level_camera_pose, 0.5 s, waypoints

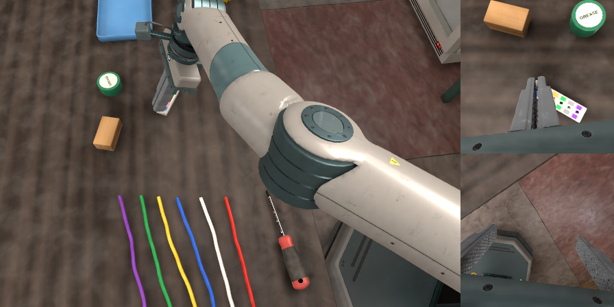R 241 434 639, 0 100 0, 52 0 85, 128. L -144 675 433, -41 90 -12, -28 0 96, 4. Camera 705, 2 91 42, 100 -3 0
R560609410500600500552500585128 L464669358459590488472500596004

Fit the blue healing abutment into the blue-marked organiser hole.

L464670358459590488472500596000
